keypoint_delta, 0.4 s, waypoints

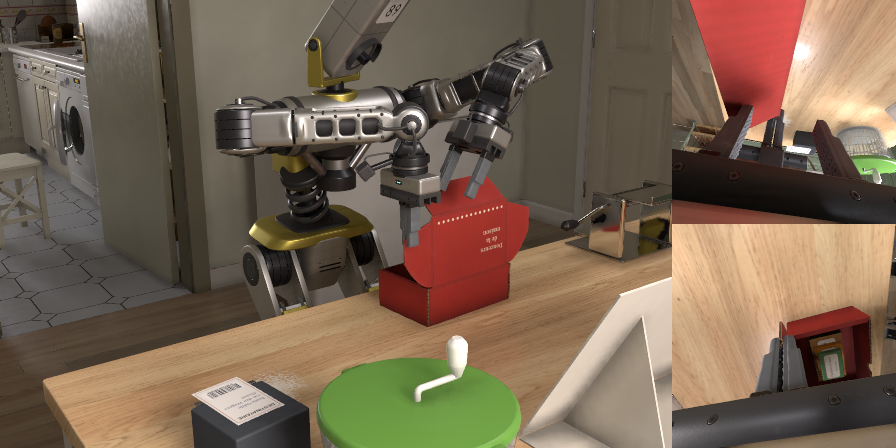R 118 448 1375, 1 100 -1, -56 1 83, 2. L 207 371 1433, -42 86 -29, 55 -1 -83, 66. Base. Camera 1397, -1 29 96, 100 3 0

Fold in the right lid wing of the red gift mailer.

R494500508491500505505500502 L519551524495502506502500499 B500500500
